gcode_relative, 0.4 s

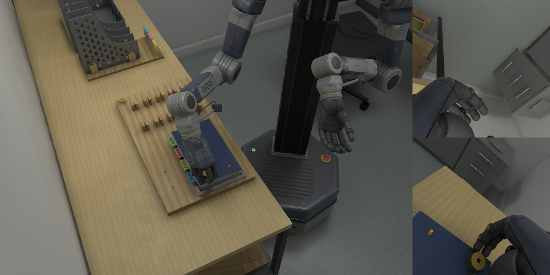R 526 -299 842, 0 -1 -100, 80 60 0, 30, tips 15 24 124, 24 69 125, 7 69 125, -10 40 66, -22 39 60. L 459 103 980, 94 34 2, -4 6 100, 30, tips 15 -24 124, 21 -69 126, 4 -69 125, -13 -70 122, -28 -72 109. Base. Camera 1238 -129 1843, -64 -15 -75, -18 98 -3

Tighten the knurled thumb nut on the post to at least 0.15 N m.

T1 G91 G1 X0.9 Y-0.1 Z-0.7 A-0.2 B-0.1 C47.7 S22.2
T1 M100 (thumb) 0.0 5.9 0.0
T1 M100 (index) 0.2 -0.2 0.2
T1 M100 (middle) -0.8 -2.4 0.2
T2 G91 G1 X0.0 Y0.0 Z0.0 A0.0 B0.0 C0.0 S29.9
